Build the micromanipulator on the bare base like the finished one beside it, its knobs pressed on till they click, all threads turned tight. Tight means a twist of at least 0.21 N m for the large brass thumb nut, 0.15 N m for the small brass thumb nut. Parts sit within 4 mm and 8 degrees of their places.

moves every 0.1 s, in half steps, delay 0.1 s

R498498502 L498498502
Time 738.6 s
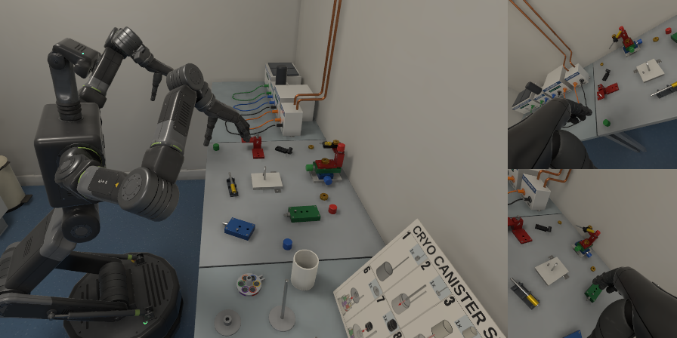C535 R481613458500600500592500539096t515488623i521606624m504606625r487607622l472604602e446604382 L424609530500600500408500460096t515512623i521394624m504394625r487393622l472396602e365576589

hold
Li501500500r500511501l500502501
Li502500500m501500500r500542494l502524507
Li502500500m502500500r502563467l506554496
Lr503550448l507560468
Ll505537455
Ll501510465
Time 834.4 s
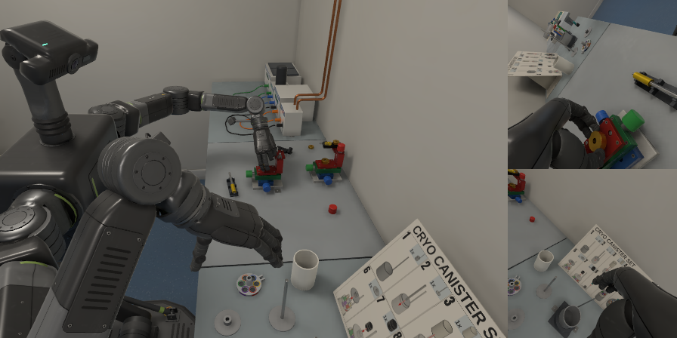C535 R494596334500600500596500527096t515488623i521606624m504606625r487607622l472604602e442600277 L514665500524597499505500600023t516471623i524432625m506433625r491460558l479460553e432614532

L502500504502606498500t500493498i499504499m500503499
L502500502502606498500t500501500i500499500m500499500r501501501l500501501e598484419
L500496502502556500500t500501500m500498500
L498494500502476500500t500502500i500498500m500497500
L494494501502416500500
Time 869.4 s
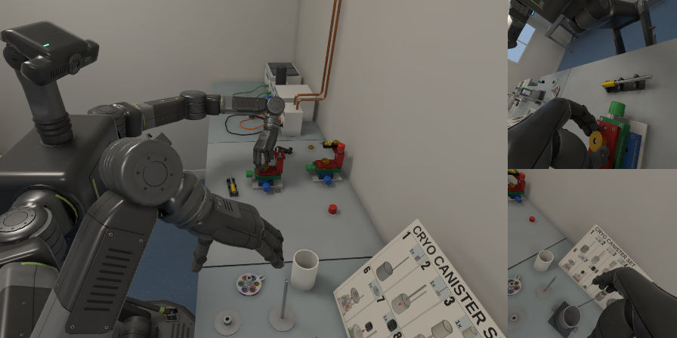C535 R494596334500600500596500527096t515488623i521606624m504606625r487607622l472604602e442600277 L515665500521597489550500587025t523471623i524432624m507430625r490459557l478459552e447614522

L495496495498398500500t501495499
L497496494498400500500t492505501i499496501m499503500r500501509l501502508
L499500494498404498500i500496501m499505500
L501502494500410498500i500496501
L498502496498436500500t498499500i500500501m500501499
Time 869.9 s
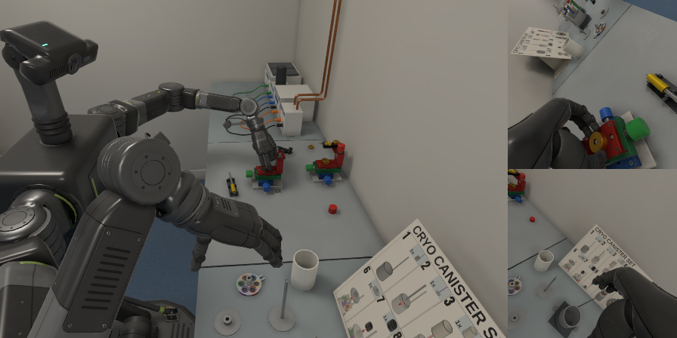C535 R494596334500600500596500527096t515488623i521606624m504606625r487607622l472604602e442600277 L514665500523597509468499595029t516475624i524429625m506433625r490460565l479461559e425612535

L498498498498472500500t501482496i499508499m500507497r500499498l500499498
L500500504500522500500t503469489i498516496m499514494r500500497l501500497e508498497
L500500504500562500500t503475491i499512496m499512495r500500497l501500497
L500498502500586500500t502480493i499509497r500500497l501500497
L502498502500596500500t500479493i499510497m501513495r500500497
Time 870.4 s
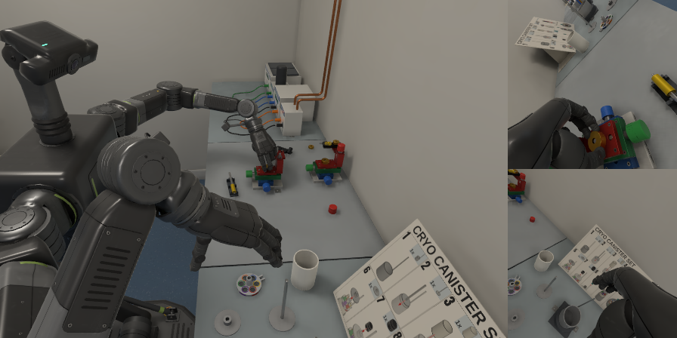C535 R494596334500600500596500527096t515488623i521606624m504606625r487607622l472604602e442600277 L514665500523597507473499596021t518469623i523433625m505434625r490460563l479461557e423611536

L500498500500602500500t497479492i498512497m501513494r500500497l500500498
L498498500500604500500t494475490i498515496m501514494r500500497l500500498e593500444
L498498502500602500500t492472488i498517495m500515493l500500498
L502498502502602500500t491471486m500516492r500499498l500499498
L502500500502578502500t488473487m501518491
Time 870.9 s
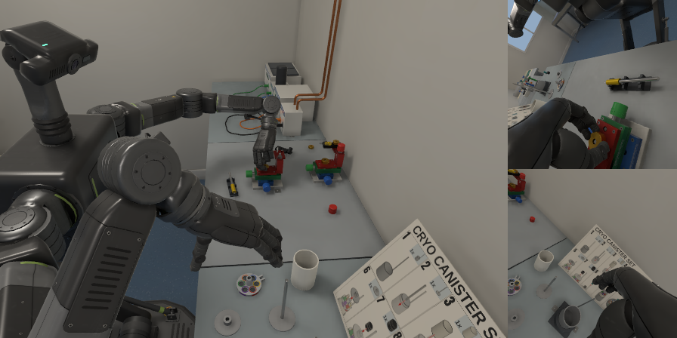C535 R494596334500600500596500527096t515488623i521606624m504606625r487607622l472604602e442600277 L514665500521597486555500583016t526465622i522435624m504435625r491460559l479461553e443613525

L504498496502542500500t486476489r499499498l500499499
Lt494477489i499510496m501515493l500499499
Lt493479491i499509497r499499499
Lt492480491i500508497m501514493r500498499l500499499
L504498496500500500500t496487495i500505498m501509496r500499500
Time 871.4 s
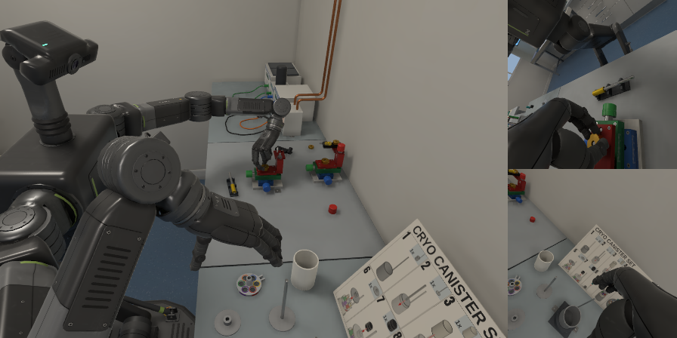C535 R494596334500600500596500527096t515488623i521606624m504606625r487607622l472604602e442600277 L514665501516597482576500566011t528462621i523437624m504435625r490459557l478459552e453613517

Lt498496499i500502500m500503499r500501500
Lt499501500i499500500m499500500l500501501
L502498496t498502500i499500500m500499500
Lt498502500i499499500m500498500
Lt498503501i499498500m500498500
Lt495508502i500495500m500496500r500500502l501500501
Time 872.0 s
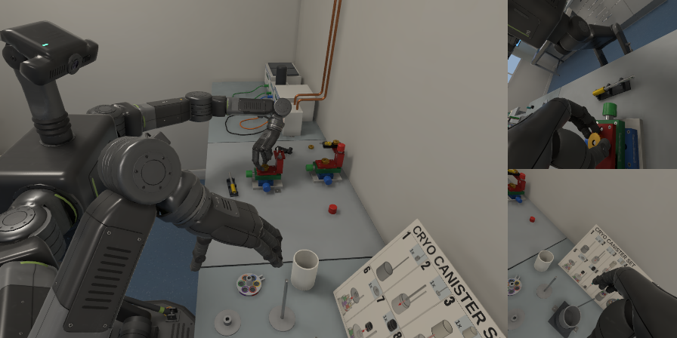C535 R494596334500600500596500527096t515488623i521606624m504606625r487607622l472604602e442600277 L514665500516597482576500565016t530464620i523434624m504432625r490459557l478459552e453613517

Lt491513503i500493500m501497500r500502503l501501504
Lt486514503i501492501r500501505l501501503
Lt487511502i501497501m502499500
Lt494503501i501501501m501499500l501501503
Lt499499500i500503500r500500502
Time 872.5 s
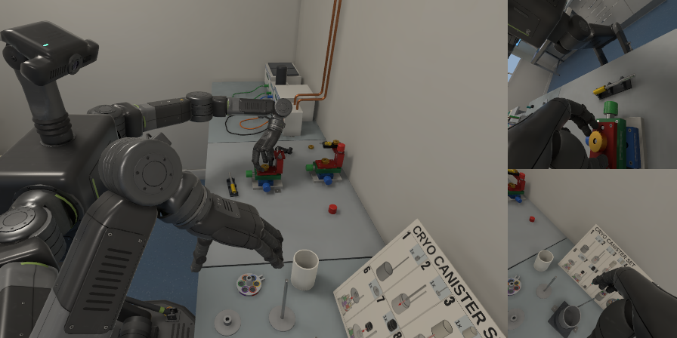C535 R494596334500600500596500527096t515488623i521606624m504606625r487607622l472604602e442600277 L515665500516597482576500565038t515481624i524426625m506429625r490461562l479460555e453613516

Lr500500502
Lr500500502l500500502
Lr500500502
hold
Lr500499501l500500501
Lr500499501
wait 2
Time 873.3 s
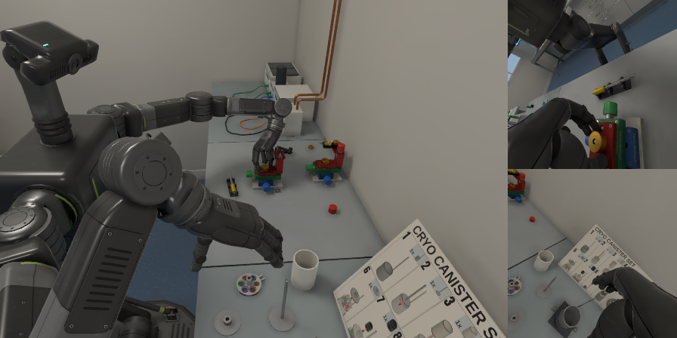C535 R494596334500600500596500527096t515488623i521606624m504606625r487607622l472604602e442600277 L515665500516597482576500566036t515479624i523428625m506428625r490460566l479461560e453613516

hold
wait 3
L496494502
L494476503
L491452507
L493428505
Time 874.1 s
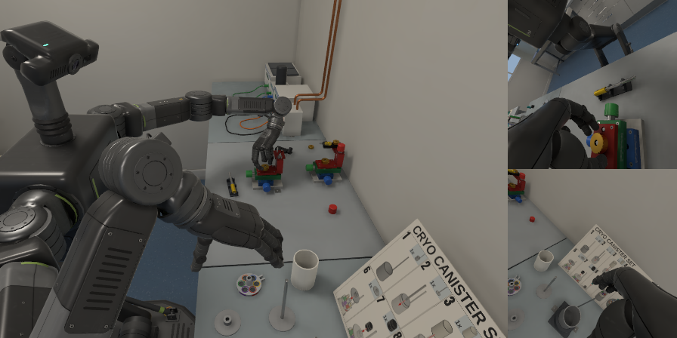C535 R494596334500600500596500527096t515488623i521606624m504606625r487607622l472604602e442600277 L514663500516597482575500566036t515479624i523428625m506428625r490460566l479461560e453612517

L496416504
L498422500e502462500
L498440500
L498464500
hold
